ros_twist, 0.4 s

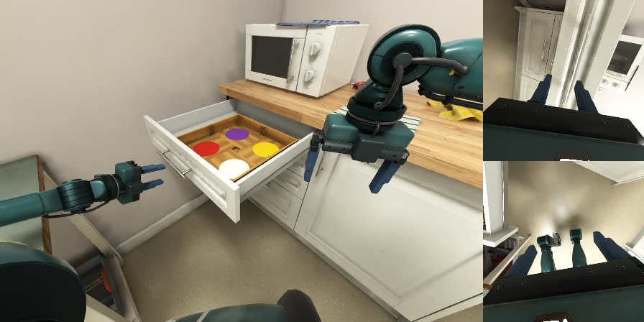R 405 -98 189, 0 0 -100, 0 -100 0, 110. L 463 393 36, 87 -34 -37, 33 -18 93, 45. Base. Head 15 38. Camera 113 22 430, 76 20 -61, 26 -97 0

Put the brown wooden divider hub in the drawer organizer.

right_twist: {linear: {x: 0.000, y: 0.000, z: 0.000}, angular: {x: 0.00, y: 0.00, z: 0.00}}
right_gripper: {position: 0.110}
left_twist: {linear: {x: 0.000, y: 0.000, z: 0.000}, angular: {x: 0.00, y: 0.00, z: 0.00}}
left_gripper: {position: 0.045}
cmd_vel: {linear: {x: 0.004, y: -0.002}, angular: {z: 0.000}}
head: {pan: 0.00, tilt: 0.00}
